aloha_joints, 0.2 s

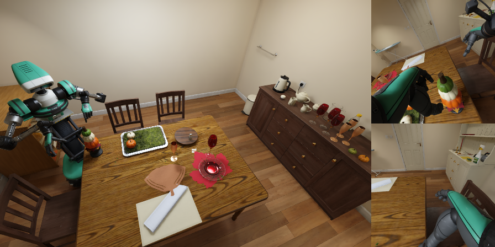R joints 61 48 -47 117 28 -98 115, 566 -210 335, 50 30 -82, 51 -86 0, 96, tips 15 -23 117, 21 117 118, 4 117 119, -13 118 115, -28 115 95. L joints 62 38 -33 116 64 -88 37, 483 76 390, -1 -28 -96, -91 39 -11, 40, tips 15 -9 124, 15 -84 125, 6 -43 74, -10 -40 66, -21 -39 59. Torso joints 295. Base. Camera 1799 -390 1414, -38 63 -68, 83 55 5
[1.084, 0.664, -0.574, 2.025, 1.122, -1.537, 0.641, 0.42, 0.015, -0.009, 0.124, 0.015, -0.084, 0.125, 0.006, -0.043, 0.074, -0.010, -0.040, 0.066, -0.021, -0.039, 0.059, 1.068, 0.840, -0.821, 2.040, 0.495, -1.710, 1.999, 1.00, 0.015, -0.023, 0.117, 0.021, 0.117, 0.118, 0.004, 0.117, 0.119, -0.013, 0.118, 0.115, -0.028, 0.115, 0.095, 0.295, 0.000, 0.000, 0.000]

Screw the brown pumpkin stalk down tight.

[1.065, 0.698, -0.563, 2.102, 1.065, -1.572, 0.824, 0.42, 0.015, -0.009, 0.124, 0.015, -0.084, 0.125, 0.006, -0.043, 0.074, -0.010, -0.041, 0.065, -0.021, -0.039, 0.060, 1.069, 0.840, -0.820, 2.040, 0.495, -1.711, 1.998, 1.00, 0.015, -0.023, 0.117, 0.021, 0.117, 0.117, 0.004, 0.117, 0.119, -0.013, 0.118, 0.115, -0.028, 0.115, 0.095, 0.294, 0.000, 0.000, 0.000]
